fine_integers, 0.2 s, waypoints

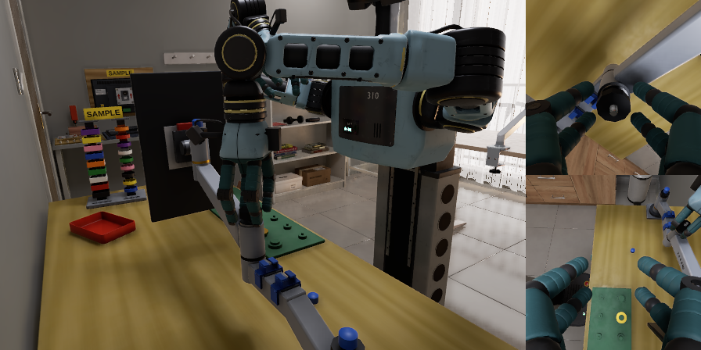R 379 35 1158, -3 65 -76, 100 4 0, 48, tips 19 -32 131, 19 32 131, -19 32 131, -19 -32 131. L 574 225 987, 1 1 -100, -71 -71 -1, 38, tips 19 27 131, 19 -27 131, -19 -27 131, -19 27 131. Base. Camera 794 665 1180, -47 -84 -27, -87 49 -4
37879,3483,115844,-17611,-18409,-6540,4816,1857,-3243,13099,1857,3193,13062,-1857,3170,13062,-1857,-3171,13062,57438,22496,98749,-28934,11998,-47,3781,1854,2708,13101,1857,-2693,13088,-1857,-2717,13099,-1857,2713,13093,0,0,0

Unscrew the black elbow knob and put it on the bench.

37852,3519,115889,-17561,-18499,-6493,4845,1857,-3253,13033,1857,3231,13066,-1857,3208,13066,-1857,-3209,13066,57421,22478,98748,-21376,22948,-66,1236,1854,1371,13105,1857,-1390,13088,-1857,-1414,13102,-1857,1403,13095,-27,14,1
